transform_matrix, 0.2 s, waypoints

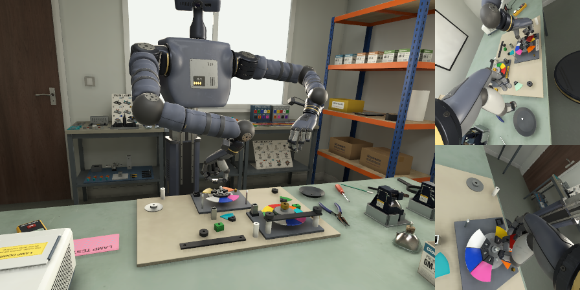R 343 -53 74, 3 5 -100, -83 -56 -6, 10, tips 17 28 106, 18 63 108, 7 44 69, -10 41 61, -21 40 55. L 401 270 187, 0 0 -100, -34 94 0, 34, tips 15 -22 125, 23 -71 125, 7 -72 125, -9 -40 66, -21 -39 59. Base. Camera 1148 -489 444, -85 47 -24, 47 88 3
right matrix: 0.562 -0.826 0.035 0.343 -0.827 -0.560 0.050 -0.053 -0.022 -0.057 -0.998 0.074; gripper: 0.010; thumb: 0.017 0.028 0.106; index: 0.018 0.063 0.108; middle: 0.007 0.044 0.069; ring: -0.010 0.041 0.061; little: -0.021 0.040 0.055
left matrix: -0.941 -0.337 -0.001 0.401 -0.337 0.941 0.000 0.270 0.000 0.001 -1.000 0.187; gripper: 0.034; thumb: 0.015 -0.022 0.125; index: 0.023 -0.071 0.125; middle: 0.007 -0.072 0.125; ring: -0.009 -0.040 0.066; little: -0.021 -0.039 0.059
base: 0.000 0.000 0.000

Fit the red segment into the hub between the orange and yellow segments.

right matrix: 0.665 -0.746 0.028 0.343 -0.746 -0.663 0.054 -0.048 -0.022 -0.056 -0.998 0.071; gripper: 0.009; thumb: 0.017 0.029 0.106; index: 0.019 0.060 0.107; middle: 0.007 0.044 0.070; ring: -0.010 0.041 0.062; little: -0.021 0.040 0.056
left matrix: -0.941 -0.337 -0.001 0.401 -0.337 0.941 0.000 0.270 0.001 0.000 -1.000 0.187; index: 0.024 -0.071 0.126; ring: -0.009 -0.040 0.067
